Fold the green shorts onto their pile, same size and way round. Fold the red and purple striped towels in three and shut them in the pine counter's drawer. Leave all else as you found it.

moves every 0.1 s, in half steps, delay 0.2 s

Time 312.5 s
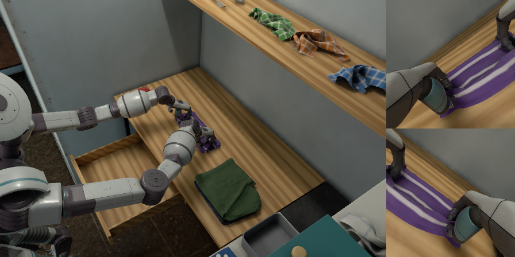C545 R524840564500600500580500560007t523549648i530573651m506581652e470768438 L494842612499600500412499452006t523448647i530426651m506418652e363795563

R500510500t499494503i500503502 L498510501t499505502i500499501m500500501
Rt499494503 Lt499506503i500498501m500501501
Rt499495502 Lt499507503i500497502m500500502
Rt499495502 L500512503t499506502i500496501
Ri500502501m500500501 Lt499506502i500497501m500499501
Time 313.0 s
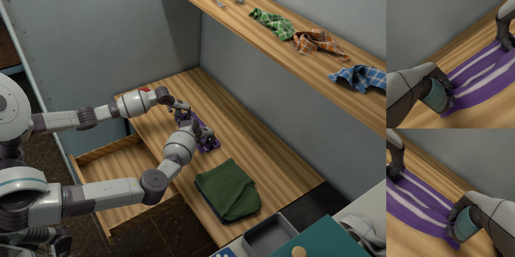C545 R525840564500600500580500560011t522545651i530574653m506579653e470768438 L493842612500600500412500452008t523452650i530426652m506421653e363795563

Rt499492502i500504501m500501501 Lt499508501i500495501m500498500
Rt499490502i500506501m500503501 Lt499510502i500494502m500496501
Rt499489502i500507501 Lt500511502
Rt500489502i500506501m500503501 Lt500510502i500494501m500496501
R500512500t500490502m500503501 L501514502t500509501i500494501m500497501
Rt500490501i500503500 L501512502t500508501i500494501
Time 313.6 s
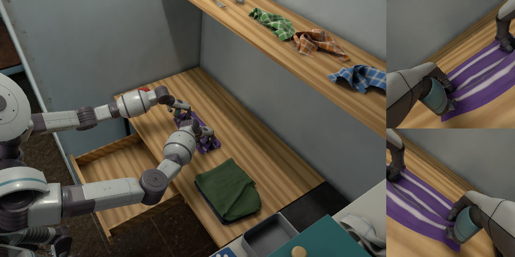C545 R524839564500600500580500560021t521540652i530581654m506581654e470768438 L493841612500600500412500452021t521462652i530421654m506419654e363795563

Rt500491501i500503500 Lt500507501
Rt500499500i500499500m500501500 Lt500501500i500498500
Rt501509499i500494499m500498500 Lt501490498i500505499m500503499
R500512500t502519496i500487497m500495499 Lt502479495i500512497m500506498
Rt503529491i500482494m500491497 Lt503470491i500518495m500510497
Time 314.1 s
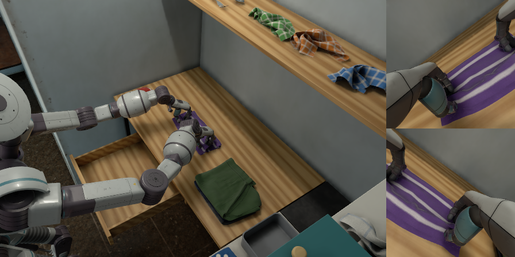C545 R524839564500600500580500560029t521533653i530583655m506582654e470768438 L493841612500600500412500452030t521468653i529418654m506417654e363795563

R501510502t503525491i499485495m500491497 Li500515495
Rt502516494m500493498 Lt501485494i500511496m500507498
R500508500t501513495m500496499 L498510501t501487495i500510497m500505499
Rt501510497i500492498m500497500 L498510501t500489496i500509497
R502510499t501505499i500494499m500498500 Lt500493498i500507498
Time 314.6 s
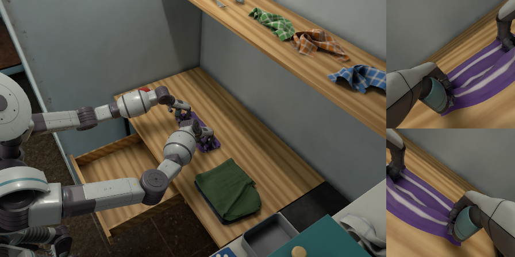C545 R524840564500600500580500560002t522551649i529572652m506574652e470768438 L493842613500600500412500452002t523449649i530428652m506425652e363795563

Rt500501501i500496500m500499501 L498512501t499497500i500504499m500502500
R500512500t500499501i500498500m500500501 Lt499501501i500502500m500501500
Rt500497501i500499500 Lt499503502i500500501m500500501
Rt500497501 Lt499498500i500504500m500502500
Rt500495502i500501501 Lt500496499m500503500
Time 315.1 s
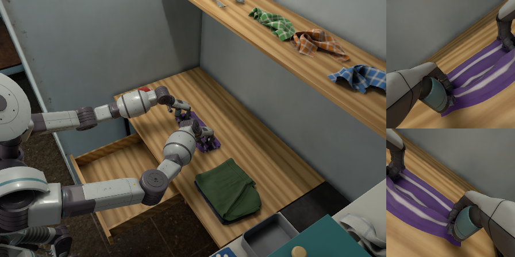C545 R524840564500600500580500560003t522550650i529572653m506574653e470768438 L493841612500600500412500452004t523450650i530428653m506425653e363795563

Rt499494503m500499502 Lt501487496i500510497m500506499
R502512499t500498501m500501501 Lt501483494i499512496m500507498
R502512499t501509497i500494498m500497499 Lt501484494
Rt502516494i500488496m500494498 Lt501486495i500511496
Rt503522491i500484494m500492497 Lt502480492i500515494m501508497
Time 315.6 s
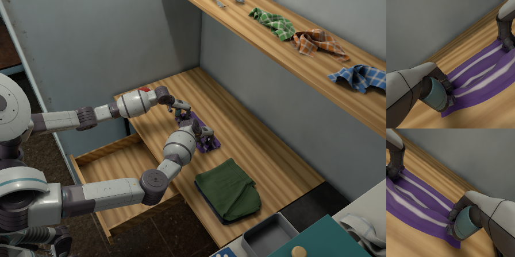C545 R524839564500600500580500560004t522548652i529572654m506574654e470768438 L493841612500600500412500452002t523450651i529429653m506427653e363795563

R501510502t503522491i500484494 L500512503t502478491i500516494
Rt503523491m501493497 Lm500508497
Rm501493497 Li500517494m500508497
R500512500t503523490i499483493m501492497 Lt502477490i499517493
Lm501508496
Rt503523490 Li499518493
Lt502476490m500508497
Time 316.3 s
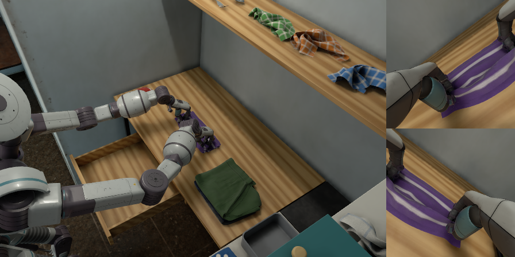C545 R524839564500600500580500560000t522551651i530571654m506572653e470768438 L493841613500600500412500452001t523450651i530429654m506429654e363795563

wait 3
Lt502475490
hold
R500506500500500500500 L498508501500500500500m501508497
R498494497504500495500 L494496499502500496500i500519492m501508496
R495476494507500490500 L489478495506498491500
R489454488509498486500 L483456490509498486500t502475489m500508496
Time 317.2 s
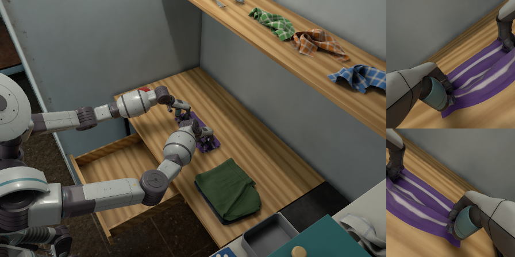C545 R524839564501600501580499560000t522551651i530571654m506571653e470768438 L493841612501600500412501452000t523450652i530429654m506430654e363795563

R483440483513498483500 L477442485511500482500
R479442478513500483500e522488445 L473440480510500480500
R478448476511500487500e520488449 L472444478508500484500
R475446476509500489500e518488450 L472446476508500487500
R473448473507500490500e516492451 L472450471506500488500
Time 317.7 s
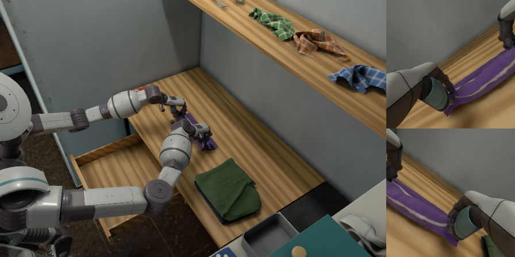C545 R521826560515598511578482559000t522551651i530571654m506571653e475767425 L489828609516598509414518452000t524450652i532429654m506431653e350802565

R468446469507500490500e514492451 L469448468506500488500
R465450466507500490500e512494452 L465450466506502488500
R461460464507500490500t503523490e509498451 L463458463506502488500
R460470462507500490500e507502453 L463470463505500489500
R461480464507500492500e505504456 L463480463504500492500
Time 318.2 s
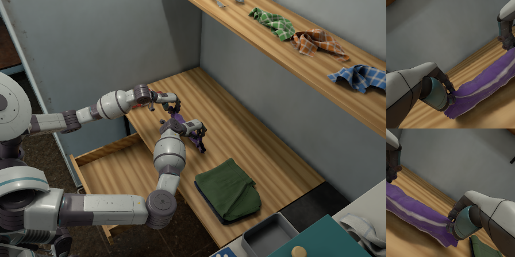C545 R513812552525595519576468557000t522551651i530571654m506571653e479764411 L480813601527595515417531454000t524450652i532429654m506430653e337806567

R462490461505500494500i499482493e502508459 L462490461505500494500
R461494459504500495500e502508459 L459494458504500495500
R455494459502500496500e502508462 L455496456502500496500
R453498455500500497500t503524490m500492497e501508460 L453496455502500496500
R451496454502500496500e499506461 L454496454502500496500
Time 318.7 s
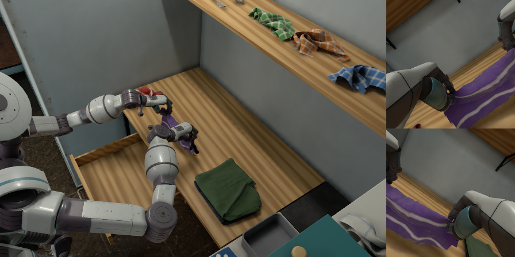C545 R502807542532591524573460555000t522551651i529571654m506571653e481766399 L470808591534592519420539455000t524450652i532429654m506430653e325811565

R451496454502500496500e499506461 L453498453502500496500
R451500454502500496500i500481492m501492496e497510462 L450500452502500496500
R450500455502500496500e497510465 L450498455502500496500
R453500455502500496500e495508466 L453500455502500496500
R452502458e496510471 L453502455
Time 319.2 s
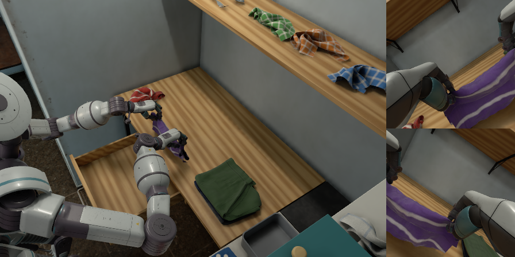C545 R489806529536589527571455554000t522551651i530571654m506571654e480768388 L457807579539590522422544456000t524450652i532429654m506430653e311816562

R452506458502500499500e494512472 L451506457502502499500
R449516458502500499500e493516473 L449514458502502499500
R447522457500500497500e491518474 L448522456500500497500
R445532458500500497500e489524478 L449530458502500499500
R451534464e487526479 L453536463502500499500
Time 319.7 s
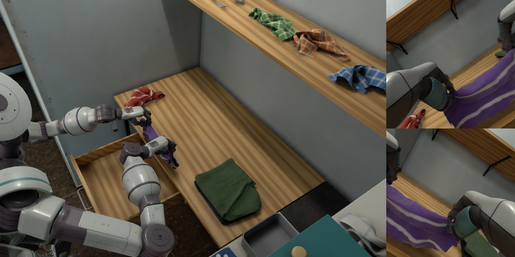C545 R475807518538588529570452553000t523551651i531571654m506571654e479771379 L443809567542588523423547457000t524450652i532429654m506430653e297820558

R462540471502500499500e487526485 L462540471502500499500
R475544479e486524488 L472544478
R483552487e487526492 L483550487500500500500
R491554494e488524497 L492554493
R495562496e486528498 L495562496
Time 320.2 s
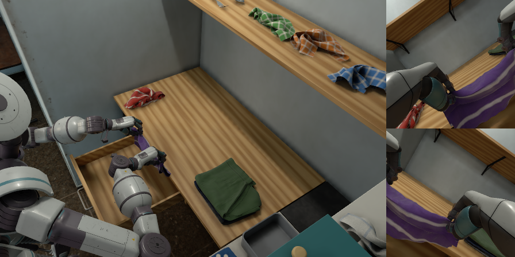C545 R465817509539587530569450552000t523551651i531571654m506571654e475778374 L432819559543587524424549458000t524450652i532429654m506430653e282823550

R495562496499500498500e486526498 L496562498
R498556497e487524499 L496556498
R499540498e492516499 L499540498
R499524498 L500522500
hold
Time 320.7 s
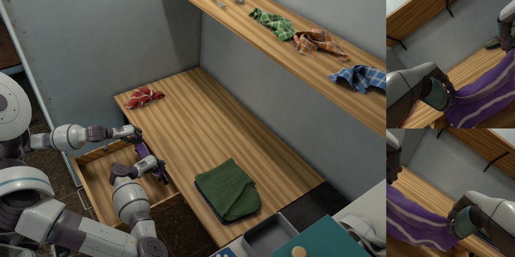C545 R464832509540587530569450553000t523551651i531571654m506571654e472785373 L431834558543587524424549458000t524450652i532429654m506430653e276827543

hold
hold
hold
hold
hold
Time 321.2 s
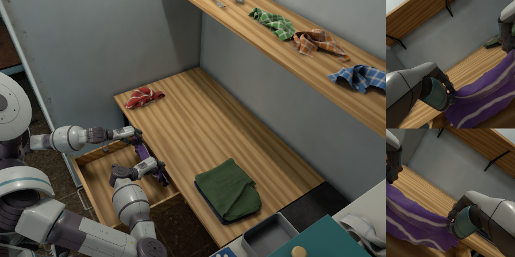C545 R463834508540587530569450553000t523551651i531571654m506571654e471786373 L431836558543587524424549458000t524450652i532429654m506430653e275827541

hold
hold
hold
hold
hold
